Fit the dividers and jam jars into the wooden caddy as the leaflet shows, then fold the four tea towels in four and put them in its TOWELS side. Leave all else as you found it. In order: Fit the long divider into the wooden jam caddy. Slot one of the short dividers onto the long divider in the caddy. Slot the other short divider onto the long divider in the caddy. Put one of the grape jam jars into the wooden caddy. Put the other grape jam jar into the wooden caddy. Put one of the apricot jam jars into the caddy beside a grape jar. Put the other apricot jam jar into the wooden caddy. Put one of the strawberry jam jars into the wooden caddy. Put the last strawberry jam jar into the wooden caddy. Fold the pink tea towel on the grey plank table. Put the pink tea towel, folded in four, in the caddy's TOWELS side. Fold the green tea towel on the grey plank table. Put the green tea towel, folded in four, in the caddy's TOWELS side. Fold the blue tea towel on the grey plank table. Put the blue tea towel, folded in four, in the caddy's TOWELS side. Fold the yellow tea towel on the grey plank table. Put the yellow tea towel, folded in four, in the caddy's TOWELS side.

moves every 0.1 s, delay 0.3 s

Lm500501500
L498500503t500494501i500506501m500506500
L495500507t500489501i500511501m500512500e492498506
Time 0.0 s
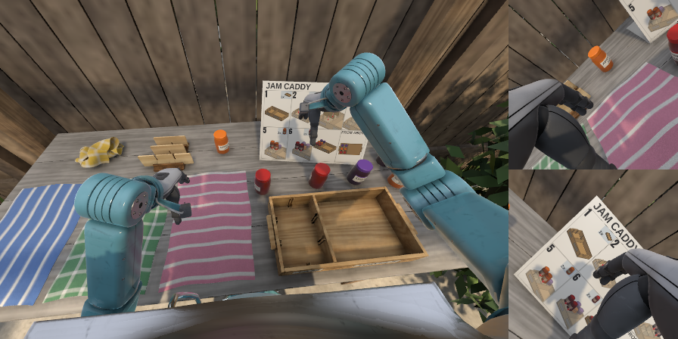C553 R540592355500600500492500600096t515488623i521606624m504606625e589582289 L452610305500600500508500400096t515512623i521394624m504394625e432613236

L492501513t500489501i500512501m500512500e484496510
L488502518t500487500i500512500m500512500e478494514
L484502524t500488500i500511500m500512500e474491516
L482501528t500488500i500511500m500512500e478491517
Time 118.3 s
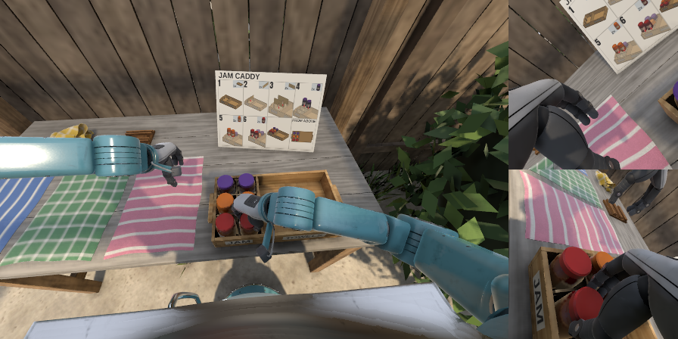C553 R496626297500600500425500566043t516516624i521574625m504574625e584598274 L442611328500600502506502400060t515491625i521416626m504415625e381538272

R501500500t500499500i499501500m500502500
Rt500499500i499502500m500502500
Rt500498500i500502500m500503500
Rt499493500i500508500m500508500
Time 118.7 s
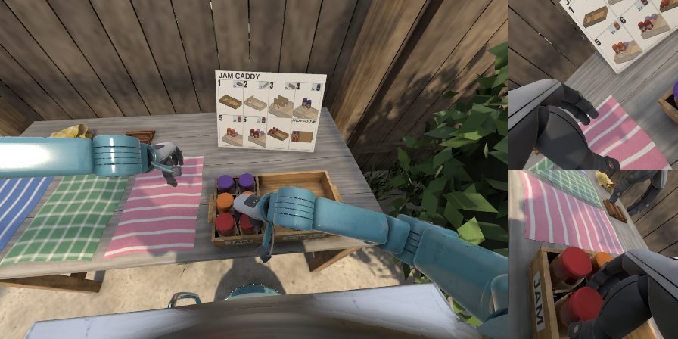C553 R496626297500600500425500566046t516514625i522576626m504576625e584598274 L442611328500600502506502400060t515491625i521416626m504415625e381538272

Ri500508500m500507500
Rt499496500i500506500
Rt499500500
hold
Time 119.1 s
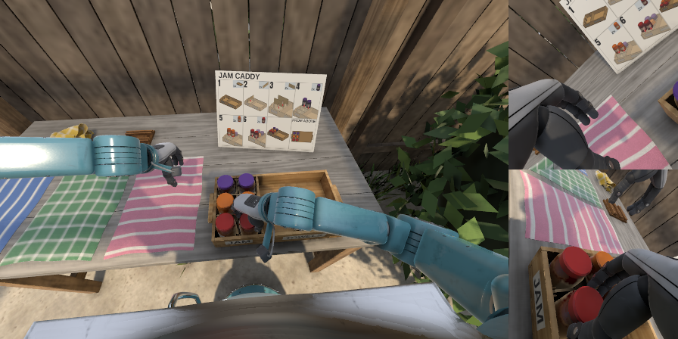C553 R496626297500600500425500566052t516512625i521579626m504580625e584598274 L442611328500600502506502400060t515491625i521416626m504415625e381538272

hold
R500494500i500499500e500497505
R500488500e498495508
R501480501500501500500
R501476503501502500500
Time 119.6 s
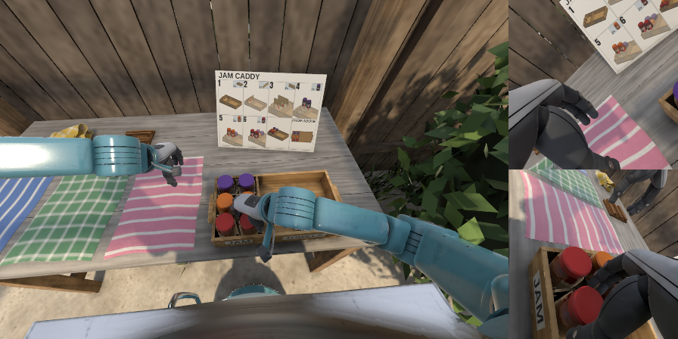C553 R496626297500600500425500566061t515509625i521585626m504584625e584598274 L442611328500600502506502400060t515491625i521416626m504415625e381538272

R505478509500505500500
R509484516500509500500
R513490521500513500500
R515495525501515500500
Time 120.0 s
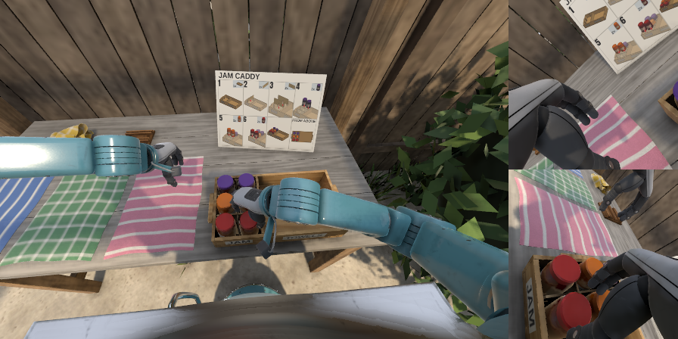C553 R496618298500600500426500568060t515509625i521584626m504584625e583596277 L442611328500600502506502400060t515491625i521416626m504415625e381538272

R516497526501516500500
R516498526500516500500
R516498527500516500500
R516497527501516500500
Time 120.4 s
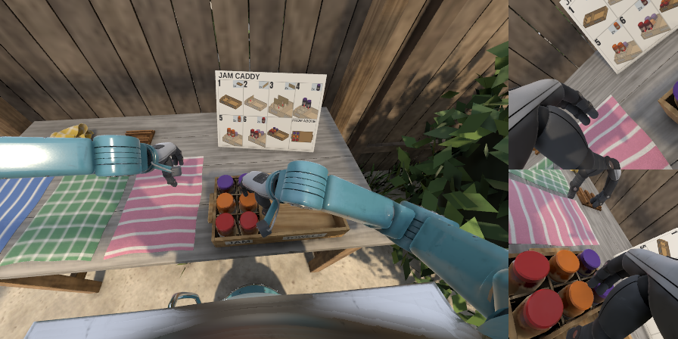C553 R502614307500600500440500580060t515509625i521584626m504584625e583595279 L442611328500600502506502400060t515491625i521416626m504415625e381538272

R516497526501516500500
R516498526501516500500
R516498526500516500500
R516498526500516500500
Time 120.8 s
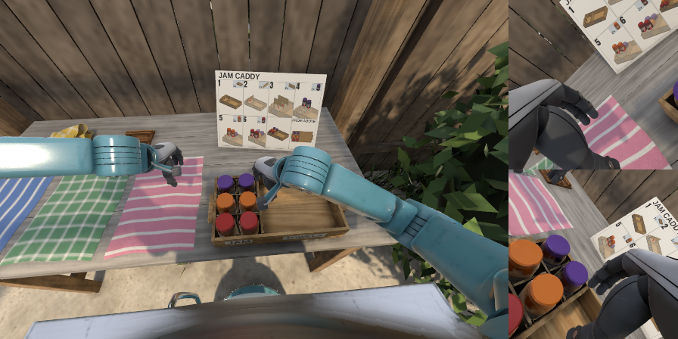C553 R508613318499600501460499592060t515509625i521584626m504584625e584594279 L442611328500600502506502400060t515491625i521416626m504415625e381538272

R514497523501514500500e498495507
R511498519501511499500
R508498514501508499500
R505499510500506500500
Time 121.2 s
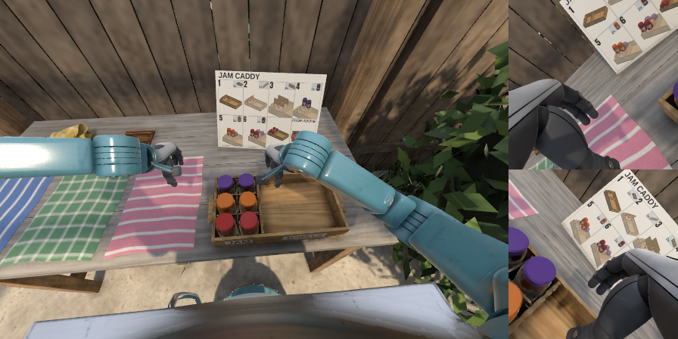C553 R515612328499600501482499598060t515509625i521584626m504584625e584593281 L442611328500600502506502400060t515491625i521416626m504415625e381538272

R503500505
R501500501500501500500
hold
hold
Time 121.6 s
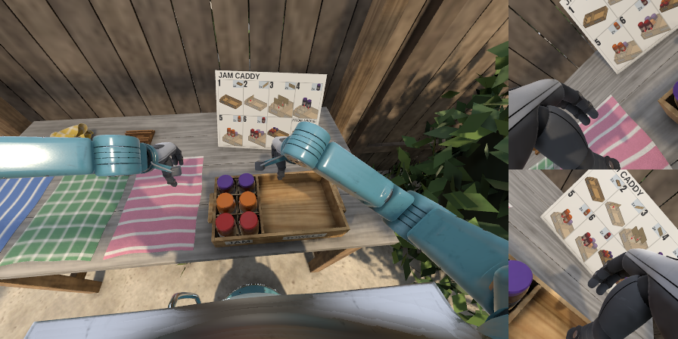C553 R518611334500600501493499600060t515509625i521584626m504584625e583591283 L442611328500600502506502400060t515491625i521416626m504415625e381538272

hold
B500503500
B500511499
B500523499
R498500500 B501535499
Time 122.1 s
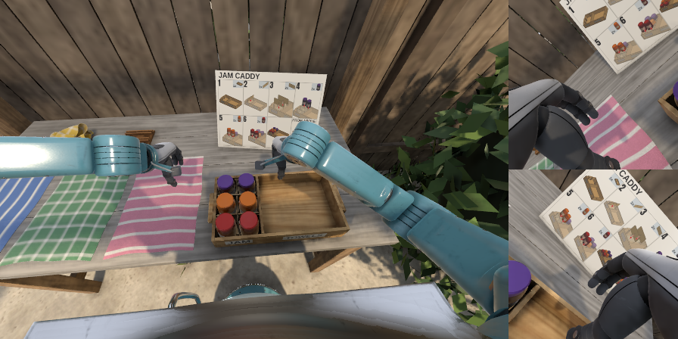C553 R518611334500600501494499600060t515509625i521584626m504584625e583591283 L442611328500600502506502400060t515491625i521416626m504415625e381538272

B501545498
B501553498
B501559498
B501563498
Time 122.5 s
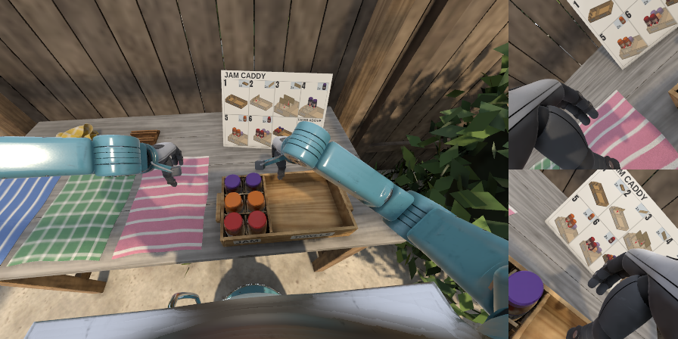C553 R518611334500600502494498600060t515509625i521584626m504584625e582592283 L442611328500600502506502400060t515491625i521416626m504415625e381538272

B501565497
B501565497
B501562497
B501556498
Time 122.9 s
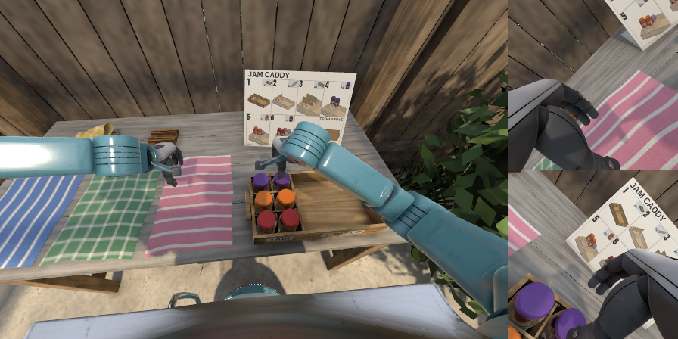C553 R518611334500600501494499600060t515509625i521584626m504584625e583592283 L442611328500600502506502400060t515491625i521416626m504415625e381538272

B501549498
B501541498
B501531499
B500519500
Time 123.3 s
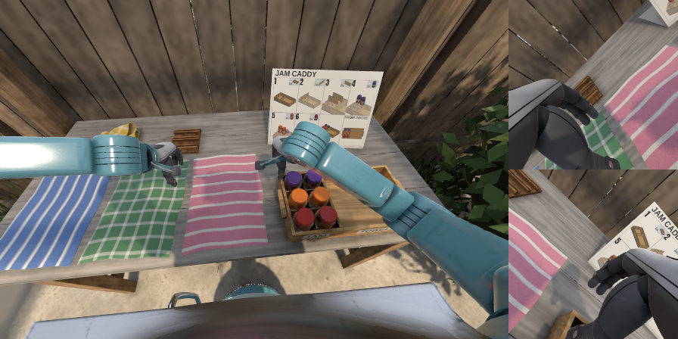C553 R519611334500600501494499600060t515509625i521584626m504584625e583592283 L443611328500600502506502400060t515491625i521416626m504415625e382538272

hold
hold
hold
hold
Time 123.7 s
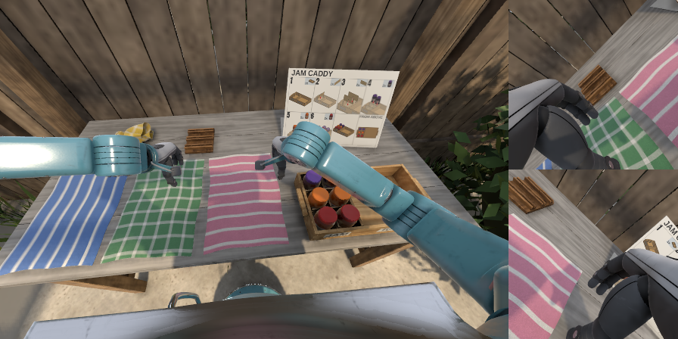C553 R519611334500600501494499600060t515509625i521584626m504584625e584591283 L443611328500600502506502400060t515491625i521416626m504415625e382538272

hold
hold
hold
R499505500t500497500i500503500m500503500 L504504500t500503500i500497500m500497500
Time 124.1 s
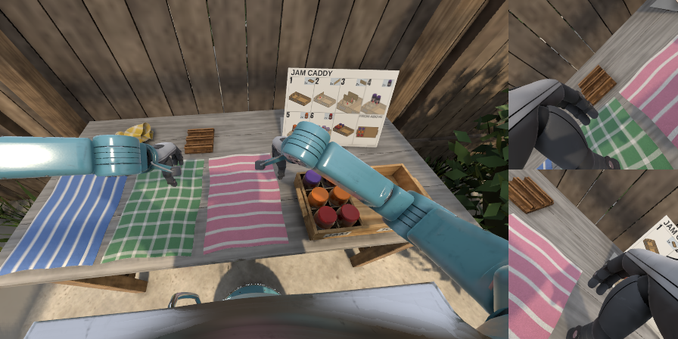C553 R518611334500600501494499600060t515509625i521584626m504584625e583591283 L442611328500600502506502400060t515491625i521416626m504415625e381538272

R498510500 L508509500
R498516500 L514516501
R497521500 L518521501500499500500
R496527501500499500500 L523526501
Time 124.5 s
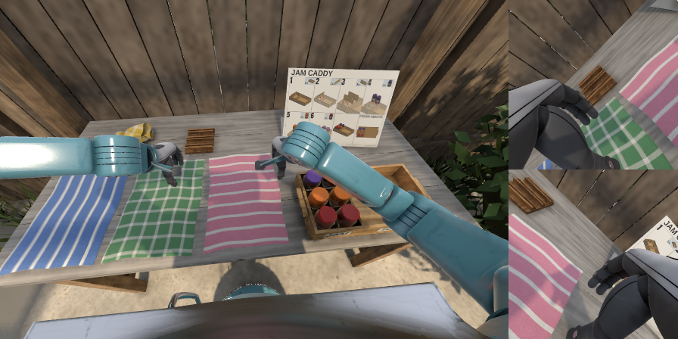C553 R518612334500600501494499600061t515509625i521584626m504585625e583592283 L443611328500600502506502400061t515491625i521415626m504415625e382539273

R495531501 L525528501
R496532500 L527530501e526519520
R496532500 L526530501500499500500
R496532500 L525531501
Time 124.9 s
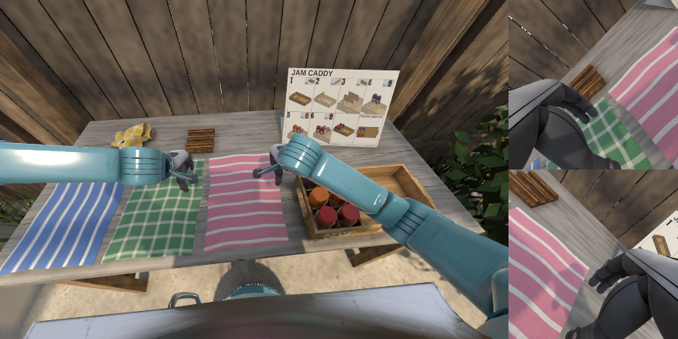C553 R517620334500600501493499600066t515506625i521587626m504587625e583594280 L450620328500600501507501400066t515494625i521413626m504413625e388544279

R496531500501499501500 L522531501
R497528500 L516529501
R499524500e500502495 L509526500e514516503
R500517500500500500500 L503520500e509511501
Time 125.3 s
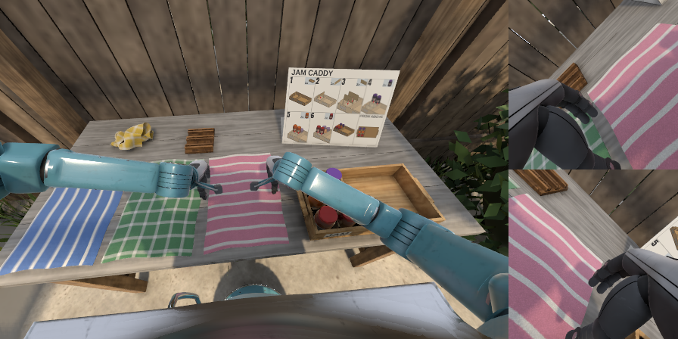C553 R515633334500600501493499600066t515506625i521587626m504587625e581598275 L461632329500600501508501400066t515494625i521413626m504413625e398553286

R500512500 L501515500e505508500
R500510499 L500511500
R500509500 L500510500
R500506500
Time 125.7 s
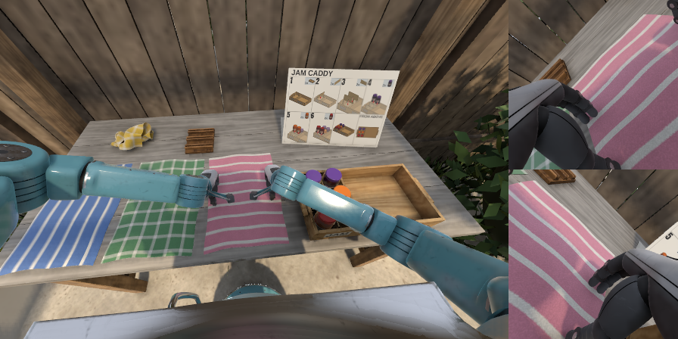C553 R514644334500600502492498600066t515506625i521587626m504587625e581600273 L465643329500600501508501400066t515494625i521413626m504413625e405560288

L500502500
hold
Rt501501500
Lt501499500
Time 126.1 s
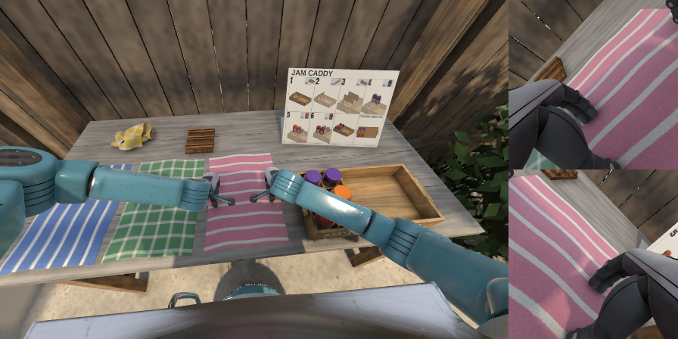C553 R514646334500600502492498600066t515506625i521587626m504587625e581600273 L466647329500600501508501400066t514494625i521413626m504413625e406563288

Rt501505500i500497500m500495500 Lt501496500i500504500m500505500
hold
Ri500497500 Lt501496500i500504500
Rt501505500i500496500m500495500 Lt501496500i500504500m500505500
Rm500495500 Lt501495500i500505500m500505500
Rt501505500i500496500m500495500 Lm500505500
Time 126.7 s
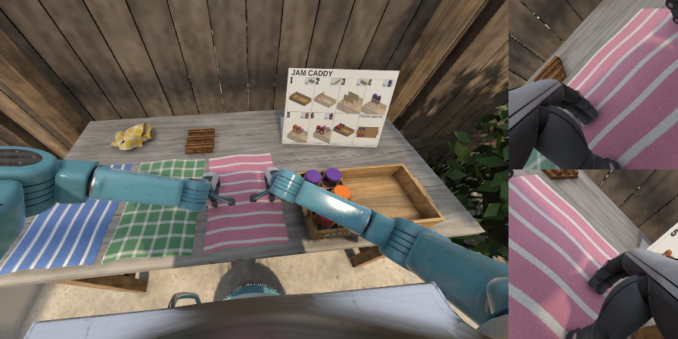C553 R514646334500600501492498600063t514506624i521585626m504584625e581600273 L466647329500600501508501400062t514493624i521416626m504415625e406563288

Rt500505500i500495500m500495500 Lt500495500i500505500m500505500
Rt500506500i500495500m500495500 Lt500495500i500505500m500505500
Ri500494500m500495500 Lt500495500i500505500m500505500
Rt501506500i500494499m500495500 Lt500495500i500506500m500505500
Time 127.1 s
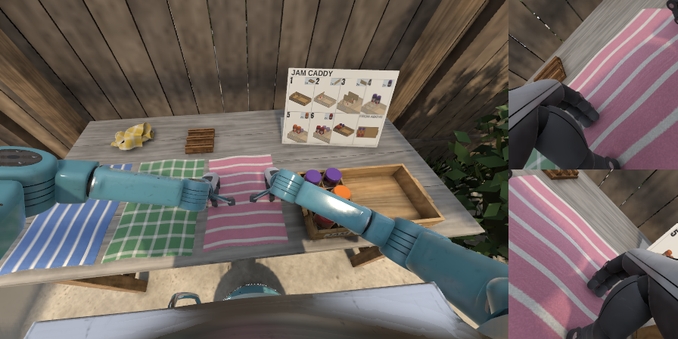C553 R514646334500600502492498600057t515508624i521581626m504580625e581600273 L466647329500600501508501400055t515491624i521421626m504420625e406563288

Rt501506500i500494499m500495500 Lt501495500i500506500m500504500
Rt501506500i500494500m500495500 Lt501495500i500506500m500504500
Rm500495500 Lt501495500i500506500m500504500
Rt500506500i500496500m500495500 Lt500495500i500506500m500504500
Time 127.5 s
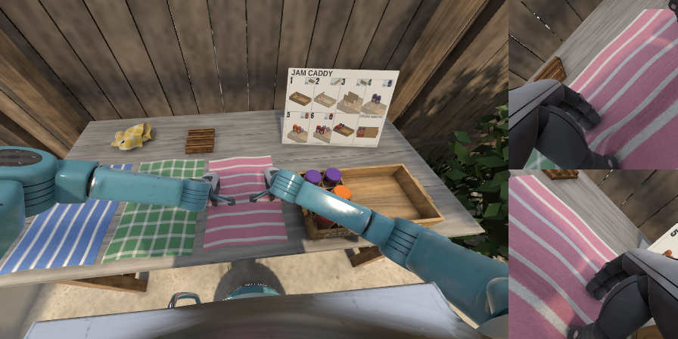C553 R514646334500600502492498600049t514510624i521574626m504574625e581600273 L466647329500600501508501400047t515488624i521426626m504426625e406563288

Rt500506500i500494500m500495500 Lt500495500i500506500m500504500
Rt500506500m500495500 Lt500494500i500507499m500504500
Rt501506500i500495500m500495500 L499502500t500494500i500507499m500504500
Rt501506500i500494500m500495500 Lt500494500i500506500m500504500
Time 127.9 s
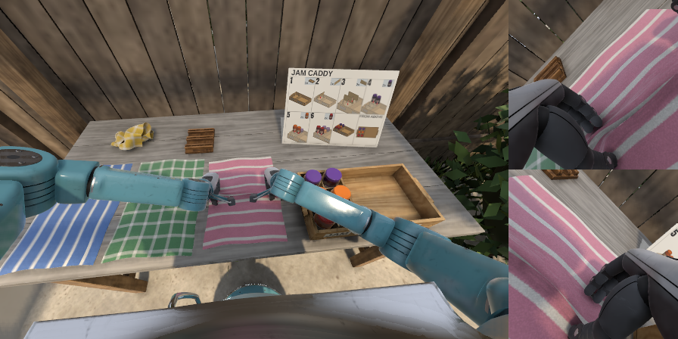C553 R514646334500600502492498600041t515513624i521569626m504568625e581600273 L466647329500600501508501400037t515484624i521433626m504431625e406563288

Rt501507500i500494500m500495500 Lt501494500i500504500m500504500
Ri500494500m500495500 Lt501494500i500504500m500504500
Rt500507500i500494500m500495500 Lt501493500i500506500m500504500
Rt500507500i500494500m500495500 Lt500493500m500504500
